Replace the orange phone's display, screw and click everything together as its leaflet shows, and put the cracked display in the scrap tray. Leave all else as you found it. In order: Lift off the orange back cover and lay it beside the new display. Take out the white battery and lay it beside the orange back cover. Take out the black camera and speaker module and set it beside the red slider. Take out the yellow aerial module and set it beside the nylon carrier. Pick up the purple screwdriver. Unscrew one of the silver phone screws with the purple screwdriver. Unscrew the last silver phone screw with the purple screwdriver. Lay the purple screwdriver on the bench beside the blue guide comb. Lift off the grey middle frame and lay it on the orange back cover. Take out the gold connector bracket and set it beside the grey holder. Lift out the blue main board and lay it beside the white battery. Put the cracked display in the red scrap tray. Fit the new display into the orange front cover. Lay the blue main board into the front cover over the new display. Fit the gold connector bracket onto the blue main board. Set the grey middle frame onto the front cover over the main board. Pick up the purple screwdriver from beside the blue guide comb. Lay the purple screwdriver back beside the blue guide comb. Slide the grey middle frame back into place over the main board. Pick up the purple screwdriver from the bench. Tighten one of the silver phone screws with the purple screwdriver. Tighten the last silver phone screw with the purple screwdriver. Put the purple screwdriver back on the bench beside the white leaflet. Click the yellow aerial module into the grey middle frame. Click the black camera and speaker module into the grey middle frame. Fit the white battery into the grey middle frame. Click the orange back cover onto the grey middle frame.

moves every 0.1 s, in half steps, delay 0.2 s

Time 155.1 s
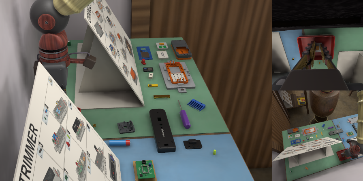C533 R457648445500600500490500599020e544520446

R503490500
R506476500
R504454501
R503434500
R501442499
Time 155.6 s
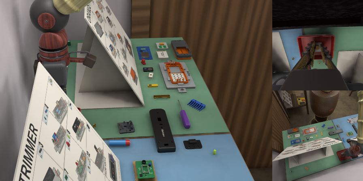C533 R457646445500600500490500599020e545517446

hold
hold
hold
hold
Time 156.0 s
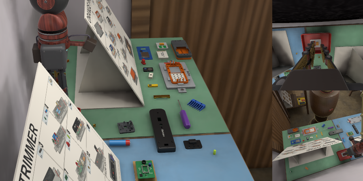C533 R457638445500600500490500599020e547513446

hold
hold
R504494499
hold
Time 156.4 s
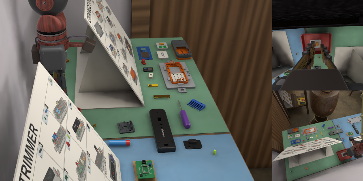C533 R457638445500600500490500599020e547513446

hold
hold
R547494502
R593492505
R621490508
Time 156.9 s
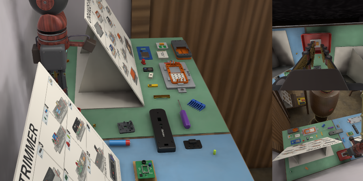C533 R457638445500600500490500599020e548511446

R621488508
R617494506
R614496506
R614496506
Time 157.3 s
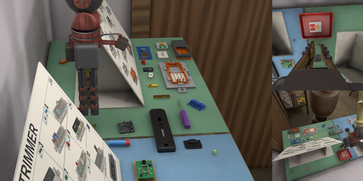C533 R481636446499600500490500599020e561495447

R616494508
R617492509
R617494512
R611494526
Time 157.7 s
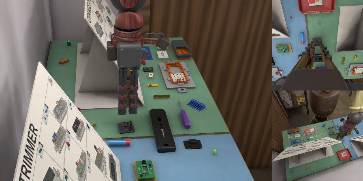C533 R503636448499600500490500599020e573485448

R600496546
R571496582
R543498611
R515498630
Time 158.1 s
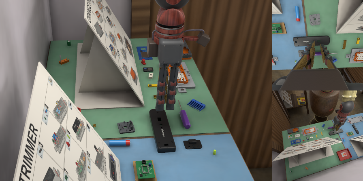C533 R525636454499600500490500599020e583479453

R502500634
R496500634
R496500634
R496498634
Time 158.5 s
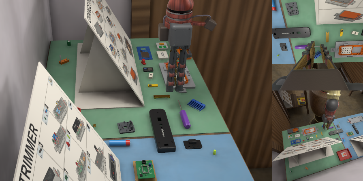C533 R528636480500600499490501599020e584480467

R499498634
R497498636
R496498634
R495498636
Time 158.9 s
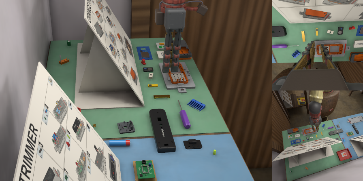C533 R528637507500600499490501599020e583484481

R496500634
R497500636
R497498636
R497498636
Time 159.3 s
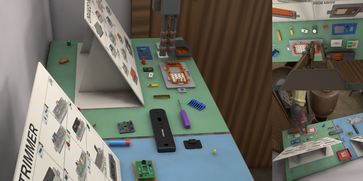C533 R527637535500600499490501599020e583490496

R498500630
R498516610
R498528585
R501528547
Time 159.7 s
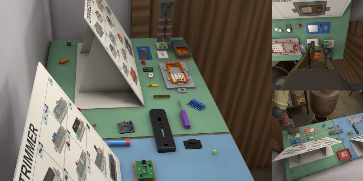C533 R527638561500600499490501599020e582499509

R500514517
R500502500
R500496497501502501500
hold
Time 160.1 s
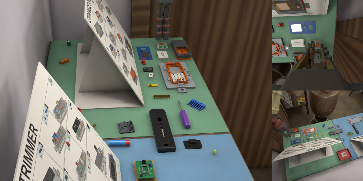C533 R526643570501600500490500599020e581504513

hold
hold
hold
R501498499
